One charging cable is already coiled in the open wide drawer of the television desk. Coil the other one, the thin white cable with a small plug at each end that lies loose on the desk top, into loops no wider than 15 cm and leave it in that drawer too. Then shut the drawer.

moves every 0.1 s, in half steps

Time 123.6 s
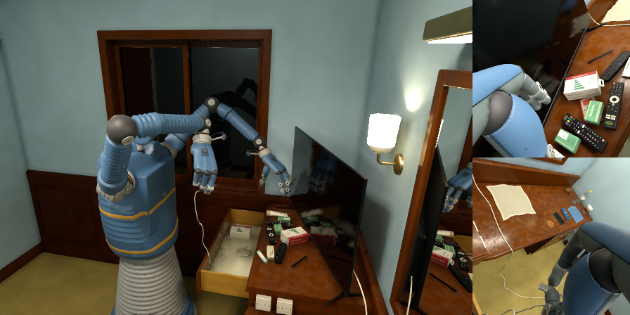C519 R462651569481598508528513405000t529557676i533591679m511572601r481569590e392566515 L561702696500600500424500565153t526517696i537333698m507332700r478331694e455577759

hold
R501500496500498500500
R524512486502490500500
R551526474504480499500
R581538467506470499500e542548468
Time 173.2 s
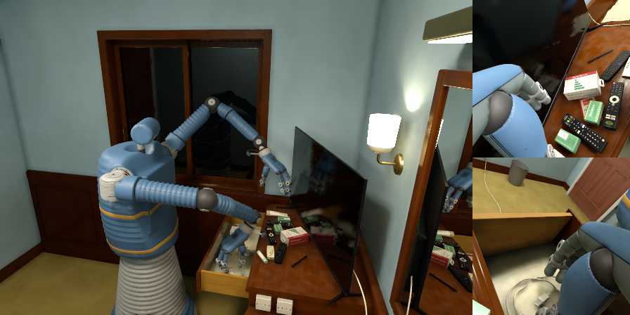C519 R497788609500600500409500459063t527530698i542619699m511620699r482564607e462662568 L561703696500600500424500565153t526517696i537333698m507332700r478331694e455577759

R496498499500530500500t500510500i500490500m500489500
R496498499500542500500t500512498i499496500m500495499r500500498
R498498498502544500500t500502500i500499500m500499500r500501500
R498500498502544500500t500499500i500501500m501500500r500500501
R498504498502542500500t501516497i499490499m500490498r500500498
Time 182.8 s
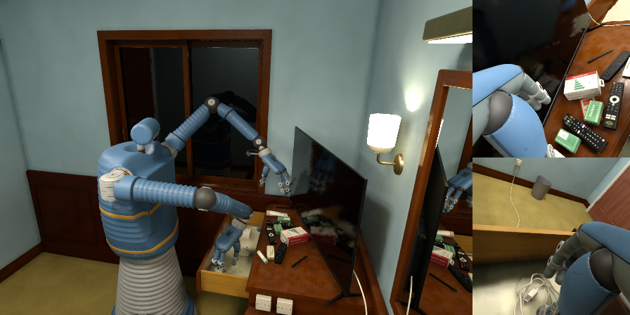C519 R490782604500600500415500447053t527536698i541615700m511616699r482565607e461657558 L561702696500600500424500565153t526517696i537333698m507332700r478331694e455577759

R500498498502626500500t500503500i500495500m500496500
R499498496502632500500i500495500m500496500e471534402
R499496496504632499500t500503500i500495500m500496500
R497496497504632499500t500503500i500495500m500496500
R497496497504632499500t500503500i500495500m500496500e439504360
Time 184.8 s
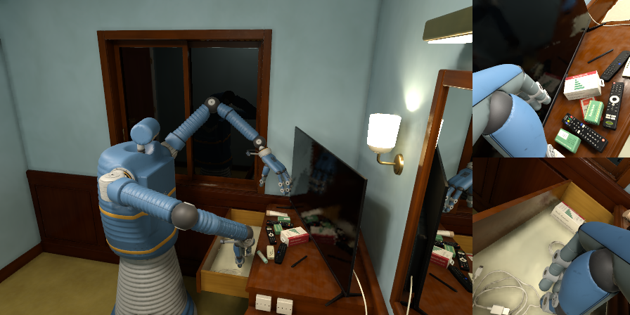C519 R507781610500600500503500600004t527557698i542584699m511591699r482565607e445655516 L561703696500600500424500565153t526517696i537333698m507332700r478331694e455577759

Rt499505500m500495500
R500500498502500498500t499505500m500495500
R506510501504500489500t500505500
R513522501507500478500t500501500m501500500
R517530504508498472500t500503499i500498499m500499499r500500499
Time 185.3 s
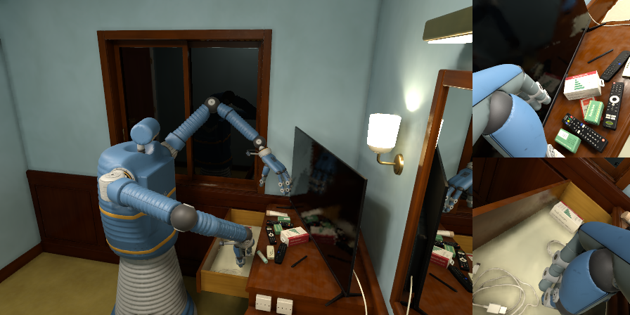C519 R509783611506600502503498600000t526564698i542584700m511585699r482565607e444657515 L561702696500600500424500565153t526517696i537333698m507332700r478331694e455577759

R521532503509498467500t501507497i499496498m500496498r500500495
R518534506509498469500t501512496i499494498m499494498
R513538503510498471500t501508498i499496499m499496499r500500495
R509538502507498476500t500501500i500499500m500501500r500500495
R504534499506500482500t501500500i499500500m500501500
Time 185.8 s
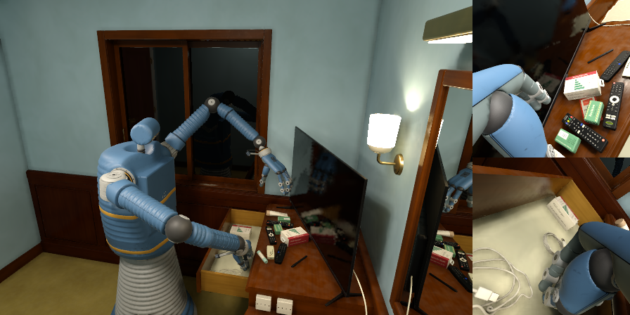C519 R514792612527596508500491600000t526565697i542582699m511583699r482565600e440667510 L561702696500600500424500565153t526517696i537333698m507332700r478331694e455577759

R498528498t500501500r500501496
R493520497t500501500r500502497
R487510497500500500500r500501499
R478504493499500504500i500499499
R466500487498502509500t501503499i500496499m500499500r500500502
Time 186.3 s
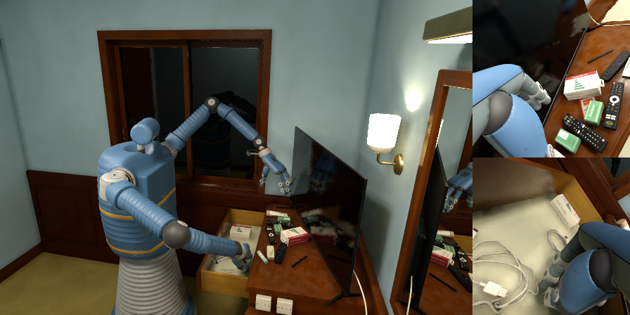C519 R513796612530595509500490599000t526565698i541583699m511584699r482566596e437671508 L561702696500600500424500565153t526517696i537333698m507332700r478331694e455577759

R458500485497504513500t501508497i500494498m500497498r500500501
R451500483496504517500t501511496i499493498m500495498r500501497
R448500481494504520500r500501496
R447500481495504522500r500501496
R447500481494504520500r500501496
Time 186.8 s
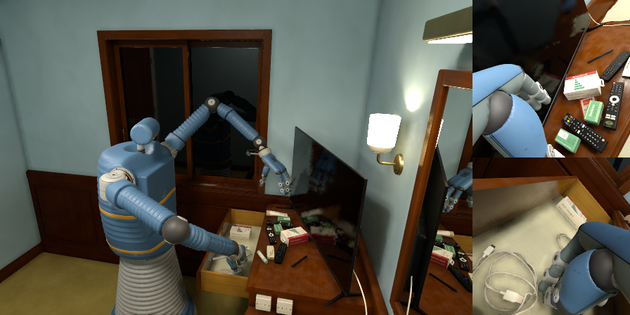C519 R504796608521598507504492600000t526566697i542581699m511582698r482567594e438665507 L561702696500600500424500565153t526517696i537333698m507332700r478331694e455577759

R447500481496502517500
R449500483495502513500r500501498
R455500484496502511500
R462500486496502511500
R471498488498502509500
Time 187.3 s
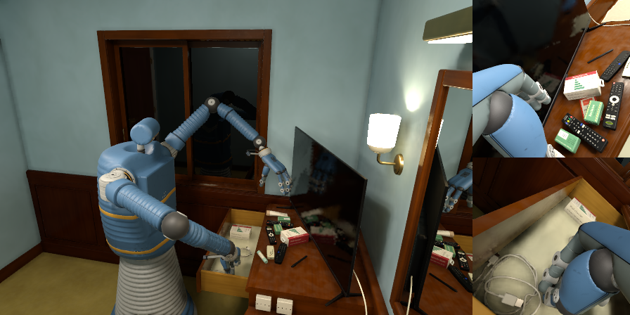C519 R492797605510599503507496600000t526566697i542581699m511582698r482569590e438660506 L561702696500600500424500565153t526517696i537333698m507332700r478331694e455577759

R477498491
R487496497
R500494500
R513482505498500502500
R525468509
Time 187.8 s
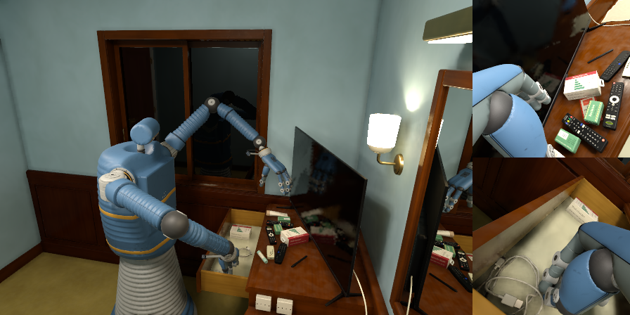C519 R490796603506600502508497600000t526566697i542581699m511582698r482569590e438658506 L561702696500600500424500565153t526517696i537333698m507332700r478331694e455577759

R534448513499502504500e517482519
R540434515497504505500e517476521
R545422518497508507500e523462528
R545416518498510509500e524454532
R541424517497512507500i499497498e521456530
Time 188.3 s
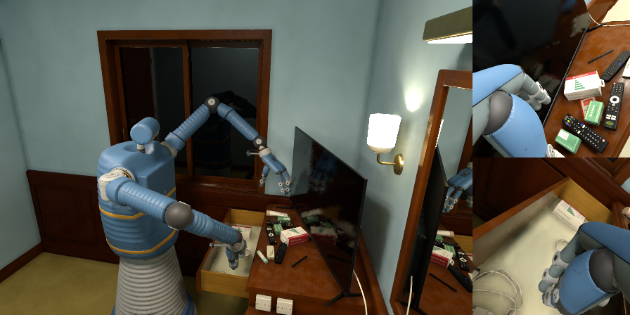C519 R499782607502600501512499599000t526566697i542581699m511582698r482569590e441649510 L561702696500600500424500565153t526517696i537333698m507332700r478331694e455577759

R528440514499510504500e513470520
R516464509t501507498i499498499m500498499r499501498
Rt501500500i499500500m500501500r499502497
Rt500499500i500501500r500500501
Rr501498505
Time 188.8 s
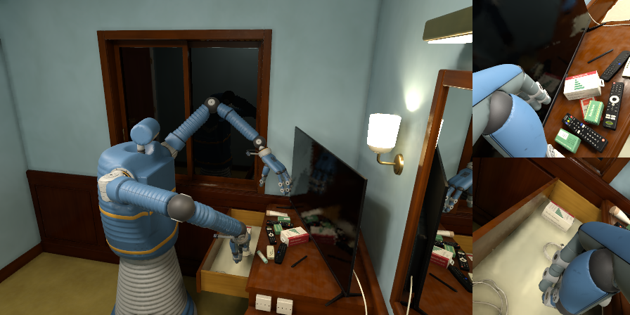C519 R503775609500600500517500599000t526565697i541583699m511583699r481570588e443644513 L561702696500600500424500565153t526517696i537333698m507332700r478331694e455577759

Rr501497507
Ri500499500r500498505
Rr500499503
R493502504500498500500r500499502
R482510512500492502500
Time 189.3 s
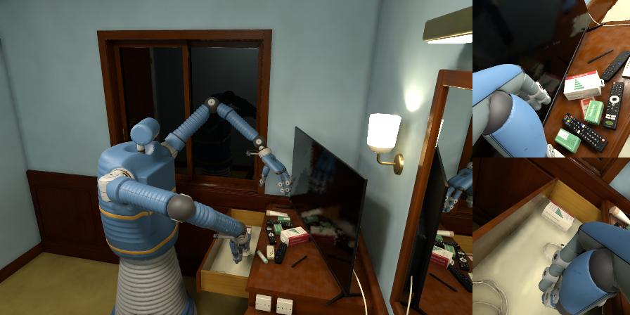C519 R503775609500600500516500599000t526565697i542583699m511583699r482567596e443644513 L561702696500600500424500565153t526517696i537333698m507332700r478331694e455577759

R465520525503486505500r500500501
R449530536506482507500
R434538542508480508500
R423544542512482509500
R425546538512486509500
